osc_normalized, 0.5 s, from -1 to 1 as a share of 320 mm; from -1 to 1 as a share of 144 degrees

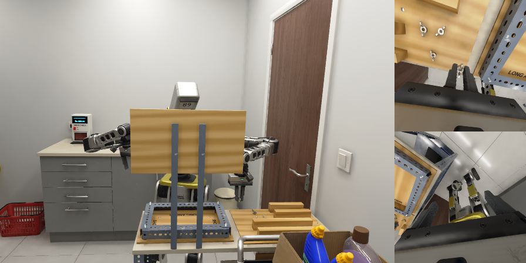R 280 -181 194, -11 16 -98, -39 -92 -11, 110. L 279 374 92, 0 0 -100, 32 -95 1, 15. Base. Camera 1503 411 631, -96 -20 -17, -21 98 3

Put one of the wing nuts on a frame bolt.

[0.000, 0.000, 0.000, 0.000, 0.000, 0.000, -1.00, 0.174, -0.289, 0.092, 0.000, 0.000, 0.075, 1.00, 0.000, 0.000, 0.000]
